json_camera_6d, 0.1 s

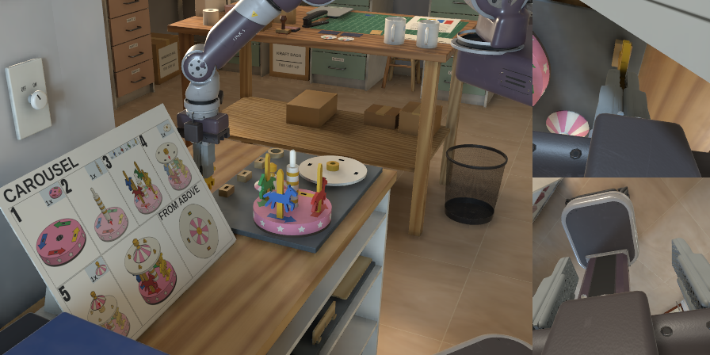R 603 -281 1633, 1 91 42, 88 -20 42, 94. L -126 -15 1359, 0 91 42, -89 -19 41, 5. Base. Camera 1422, -1 -91 -42
{"right": {"position": [0.603, -0.281, 1.633], "rotation": [-0.466, -0.368, 0.805, 0.885, -0.201, 0.421], "gripper": 0.094}, "left": {"position": [-0.126, -0.015, 1.359], "rotation": [-0.448, 0.373, -0.812, -0.894, -0.187, 0.407], "gripper": 0.005}, "base": [0.000, 0.000, 0.000]}

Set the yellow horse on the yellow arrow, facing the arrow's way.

{"right": {"position": [0.603, -0.282, 1.633], "rotation": [-0.466, -0.369, 0.804, 0.885, -0.200, 0.421], "gripper": 0.094}, "left": {"position": [-0.124, -0.044, 1.349], "rotation": [-0.440, 0.374, -0.816, -0.898, -0.185, 0.399], "gripper": 0.000}, "base": [0.000, 0.000, 0.000]}
